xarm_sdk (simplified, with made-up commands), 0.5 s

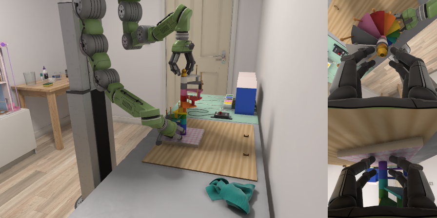R 467 -146 831, 21 76 -61, -97 26 0, 30, tips 18 -23 147, 18 23 146, -18 23 147, -18 -23 147. L 471 -67 1124, 0 0 -100, -71 -70 0, 34, tips 19 25 147, 18 -25 146, -18 -25 147, -18 25 146. Base. Camera 762 -1156 1310, -32 89 -31, 94 33 -1
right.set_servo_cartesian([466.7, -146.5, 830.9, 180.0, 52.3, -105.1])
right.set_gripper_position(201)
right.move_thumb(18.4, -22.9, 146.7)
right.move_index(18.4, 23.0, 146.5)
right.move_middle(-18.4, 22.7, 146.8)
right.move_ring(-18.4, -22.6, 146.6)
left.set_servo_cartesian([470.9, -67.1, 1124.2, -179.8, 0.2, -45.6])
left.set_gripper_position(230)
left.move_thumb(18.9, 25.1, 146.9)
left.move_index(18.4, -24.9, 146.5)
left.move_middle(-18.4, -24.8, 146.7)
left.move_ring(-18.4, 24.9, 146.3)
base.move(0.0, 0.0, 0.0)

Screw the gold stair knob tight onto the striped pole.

right.set_servo_cartesian([465.7, -145.6, 825.3, 180.1, 52.1, -104.8])
right.set_gripper_position(101)
right.move_thumb(18.8, -23.3, 147.0)
right.move_index(18.4, 18.4, 146.3)
right.move_middle(-18.4, 23.0, 146.9)
right.move_ring(-18.4, -23.0, 146.7)
left.set_servo_cartesian([472.3, -67.3, 1123.5, -179.8, 0.2, -45.8])
left.set_gripper_position(137)
left.move_thumb(18.9, 16.3, 146.9)
left.move_index(18.4, -18.2, 146.5)
left.move_middle(-18.4, -17.7, 146.7)
left.move_ring(-18.4, 19.4, 146.2)
base.move(0.0, -0.1, 0.0)
